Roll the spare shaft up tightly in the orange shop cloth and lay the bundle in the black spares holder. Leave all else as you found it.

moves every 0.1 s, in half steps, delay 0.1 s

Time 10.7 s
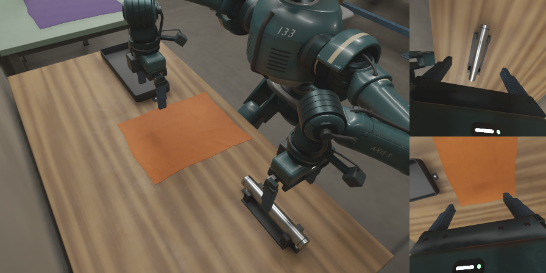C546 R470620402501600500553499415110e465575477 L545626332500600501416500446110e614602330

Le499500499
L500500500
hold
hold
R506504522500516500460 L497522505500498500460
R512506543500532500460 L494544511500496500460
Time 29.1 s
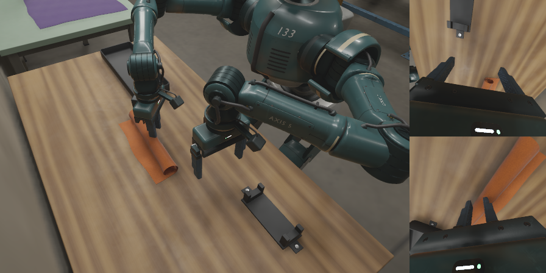C546 R467650396503600502476503403025e464588470 L511632353500600500415500448100e580591329

R429510459
R464494481
R503480503499500501500
R525478516494500511500
R531490520489500518500
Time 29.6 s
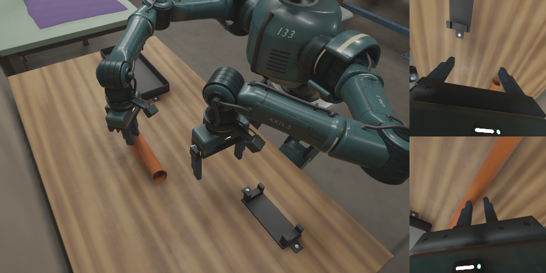C546 R456649389504600503476503403026e468590462 L511632353500600500415500448100e580591329

R534500520487500522500
R533502519488500519500
R522502513494500511500
hold
R500500500500500500500
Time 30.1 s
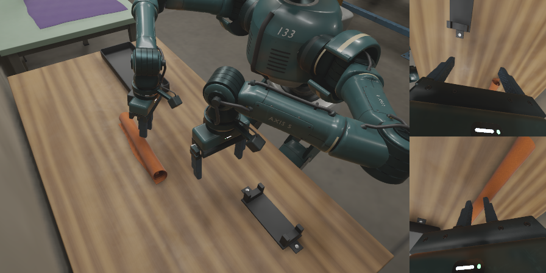C546 R463648394488599493476490403026e464584473 L511632353500600500415500448100e580591329

hold
hold
hold
R505520503500498497500
R505534503503498495500
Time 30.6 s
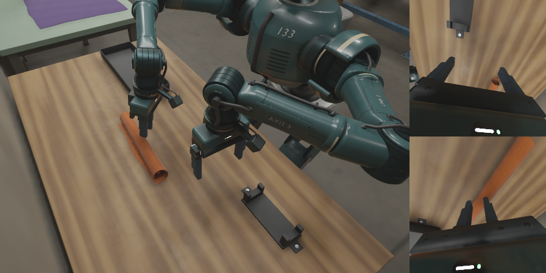C546 R463648394488599493476490403026e464584473 L511632353500600500415500448100e580591329

R482526489
R455508473
R441508467
R440508465
R440506465
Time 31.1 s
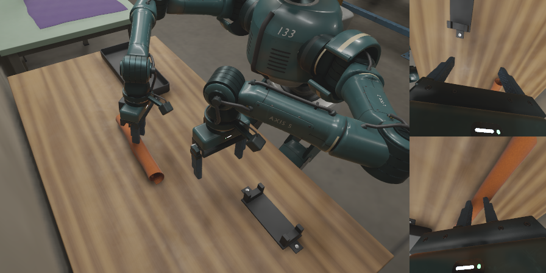C546 R457651390490599494477492403026e465588469 L511632353500600500415500448100e580591329

R444506467500504500540
R467500481500516497540
R492492497502530496537
R504484504503538495500
R508478506502540493500
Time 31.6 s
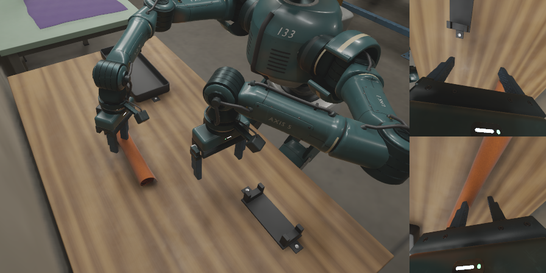C546 R447650384492600496466494406049e470591459 L511632353500600500415500448100e580591329

R510478505500540492500
R510480505500538494500
R512486505502538493500
R514494506502536493500
R508500506502524496500
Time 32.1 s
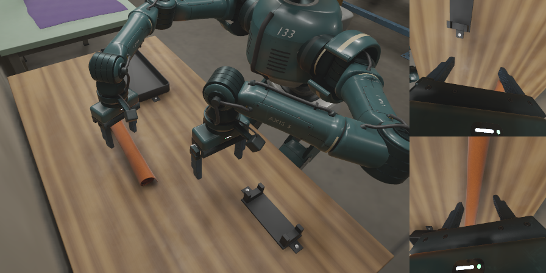C546 R449645386498600500435498424068e471589458 L511632353500600500415500448100e580591329

hold
hold
hold
R504526502500510500500
R505548503500522500500
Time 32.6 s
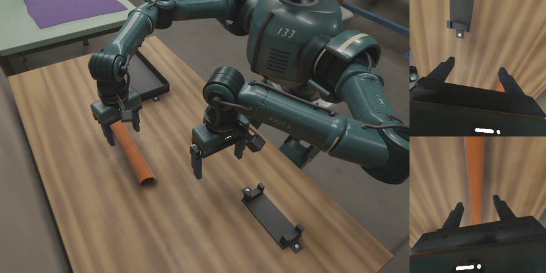C546 R450645386500600500426500432068e470589459 L511632353500600500415500448100e580591329

R505552503499528499500
R501540501497528500492
R501530501499518501500
R500522500500508500460e500506497
R500514500500502500460e502498496
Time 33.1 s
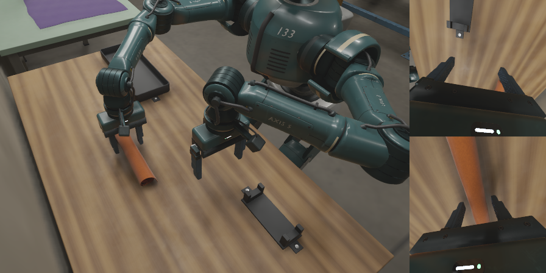C546 R451656387500600500414500449055e469594460 L511632353500600500415500448100e580591329

R500506500500500500460e501496499
R500502500500500500460e500500497
R500500500500500500490e500500500
R500500500500500500490e500500500
R500500500500500500490e500500500
Re500500497
hold
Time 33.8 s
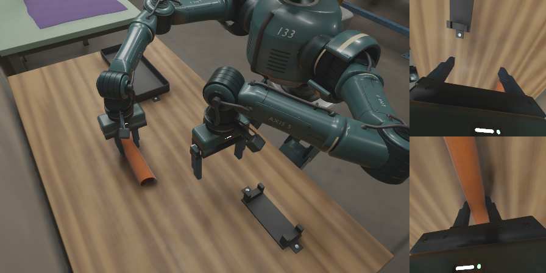C546 R451657387500600500414500449035e469593460 L511632353500600500415500448100e580591329

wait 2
R500474500
R500444503
R496414520
R495402542
R490430573500498500500
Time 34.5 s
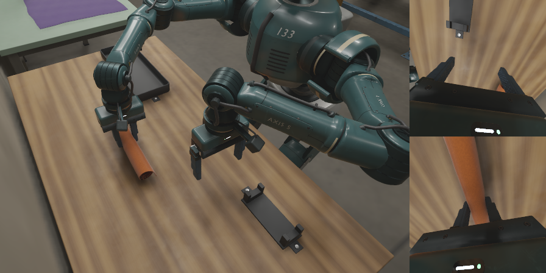C546 R451649388500600500414500449035e469589462 L511632353500600500415500448100e580591329

R487466597
R487490608
R485492610499498499500
R488492607
R487494608
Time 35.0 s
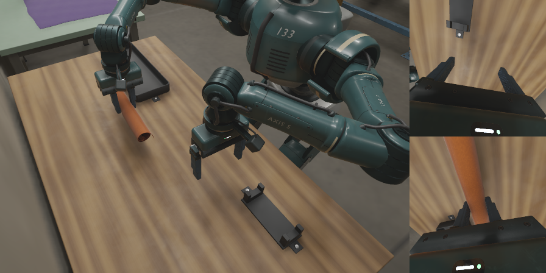C546 R447641413500600500415500448035e460582487 L511632353500600500415500448100e580591329

R487494608
R487492608501498499500
R487492608e511504600
R487492608500498500500e518504599
R487494608e524510596
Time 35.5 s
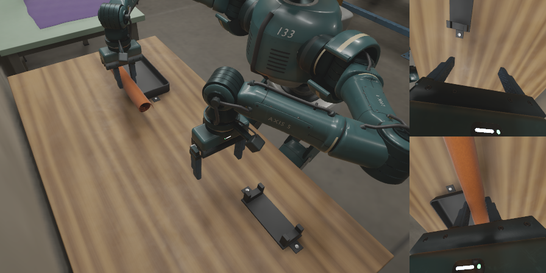C546 R442640445500600500415500447035e460584521 L511632353500600500415500448100e580591329

R487494608500498500500e530516594
R487494608e533518585
R487498605e537522580
R489520590e536526570
R493546570e529532554
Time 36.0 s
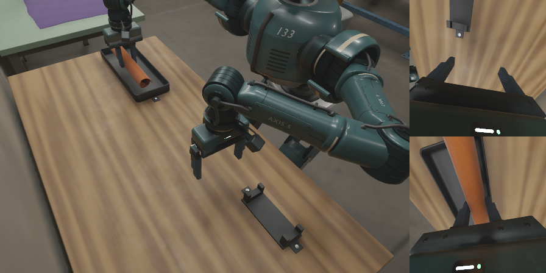C546 R438641471500600500416500446035e467588541 L511632353500600500415500448100e580591329

R499558541e517528531
R506556516e508518515
R512540505e504510507
R515522505e504506504
R510506505e504502504
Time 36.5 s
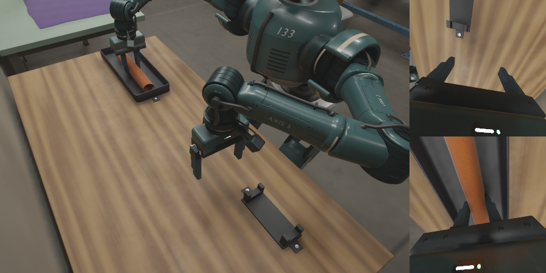C546 R439656481500600500416500446035e472594549 L511632353500600500415500448100e580591329

hold
hold
hold
R501506501501500499521
R501504501
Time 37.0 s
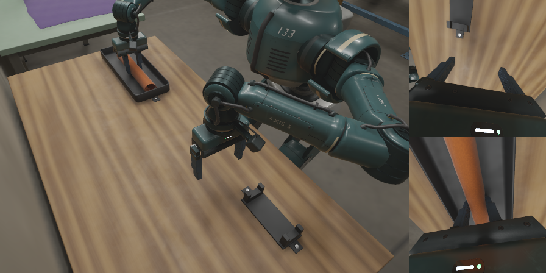C546 R439656482499600499416499446035e472595550 L511632353500600500415500448100e580591329

R503502503
R501494501
R501474499
R501454499
R501432501
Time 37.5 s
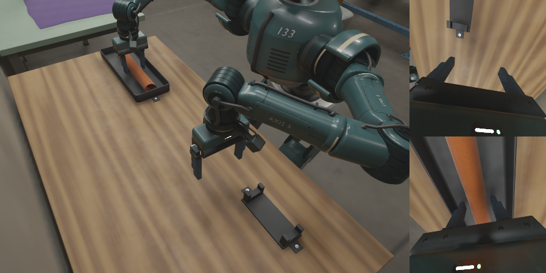C546 R440654482500600500416500446056e472594550 L511632353500600500415500448100e580591329

R504420504
R510416505
R515416508501500499514
R522416513
R523424514500500500500e510478505
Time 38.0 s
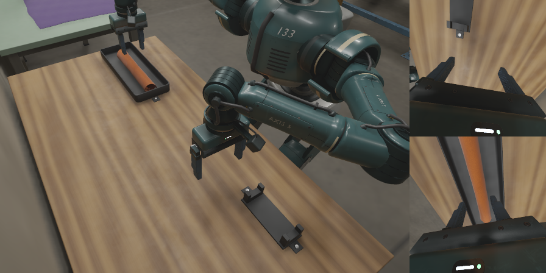C546 R442631483500600500416500446063e474590551 L511632353500600500415500448100e580591329

R516454509
R507484505
hold
hold
hold
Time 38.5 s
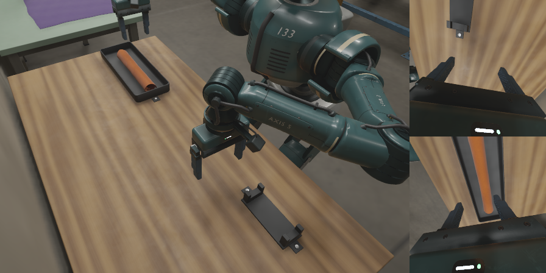C546 R445623485500600500416500446070e475588552 L511632353500600500415500448100e580591329

hold
hold
hold
hold
hold
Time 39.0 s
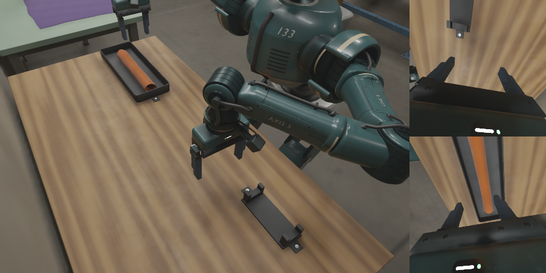C546 R445623485500600500416500446070e475588552 L511632353500600500415500448100e580591329

done
